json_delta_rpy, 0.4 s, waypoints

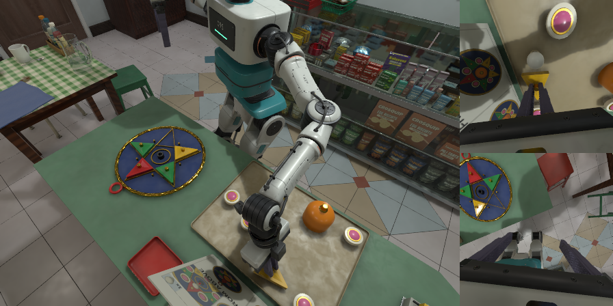R 332 -138 321, 0 0 -100, -17 -99 0, 128. L 388 733 45, -8 26 -96, -95 -30 0, 12. Base. Camera 568 815 731, -32 -55 -77, -87 49 1

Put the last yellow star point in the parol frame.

{"right": {"position": {"x": -0.1, "y": -0.2, "z": 0.1}}, "left": {"position": {"x": 2.6, "y": -18.4, "z": 67.7}, "rotation": {"roll": 0.0, "pitch": 0.3, "yaw": 3.6}, "grip": 0.00}, "base": {"forward": 0.0, "left": 0.1, "turn_left": 0.0}}
